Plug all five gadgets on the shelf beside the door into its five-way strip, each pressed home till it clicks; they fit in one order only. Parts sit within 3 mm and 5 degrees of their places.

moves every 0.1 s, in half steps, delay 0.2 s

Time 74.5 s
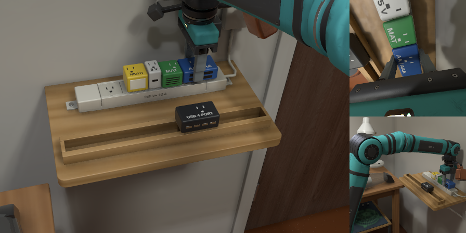C543 R521647437500600500472500596049

R500520498
R500512498
R500504498
R500500498
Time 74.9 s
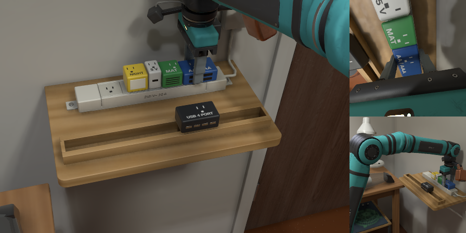C543 R521648437500600500472500596049

R500496498
hold
hold
hold
R500496498500500500523
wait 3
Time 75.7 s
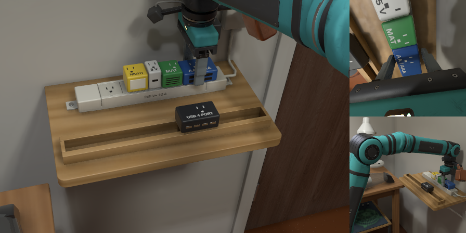C543 R521648437500600500472500596071

R500494498
R500482498
R500468498
R501456492
R501456482
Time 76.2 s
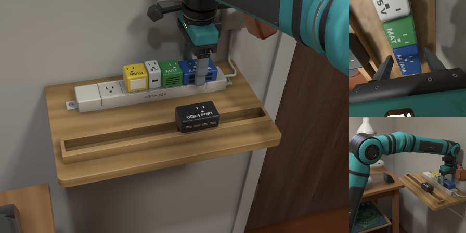C543 R521646437500600500472500596072

R503468458
R504482432
R507492404
R507496390
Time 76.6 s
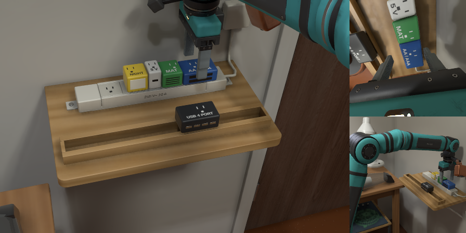C543 R521640433500600500472500596072

R508498384
R509500390
R508508410
R505518436
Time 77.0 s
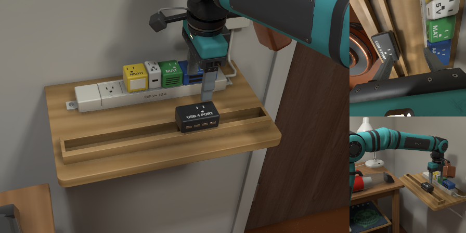C543 R523640415500600500472500596072

R504536466
R503548484
R501544494
R500530498
